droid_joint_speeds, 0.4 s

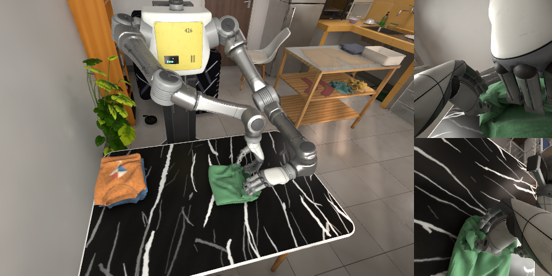R joints 81 -3 -89 63 70 -68 21, 594 199 797, -7 -49 -87, 44 77 -47, 26, tips 15 30 134, 25 72 135, 6 72 135, -12 72 131. L joints 46 26 -10 45 101 -84 -76, 711 184 797, -7 -57 -82, -23 81 -54, 26, tips 15 -29 134, 25 -72 135, 6 -72 135, -11 -72 132. Torso joints 716. Base. Camera 1094 -113 1461, -71 20 -67, 23 97 4

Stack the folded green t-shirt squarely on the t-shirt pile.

[0.11, 0.04, 0.00, 0.08, 0.07, 0.06, 0.08, 0.75, 0.000, 0.000, 0.000, 0.000, 0.000, 0.000, 0.000, 0.000, 0.000, 0.000, 0.000, 0.000, -0.05, 0.10, -0.03, 0.29, -0.04, 0.02, 0.23, 0.75, 0.000, 0.000, 0.000, 0.000, 0.000, 0.000, 0.000, 0.000, 0.000, 0.000, 0.000, 0.000, -0.002, 0.000, 0.000, 0.000]
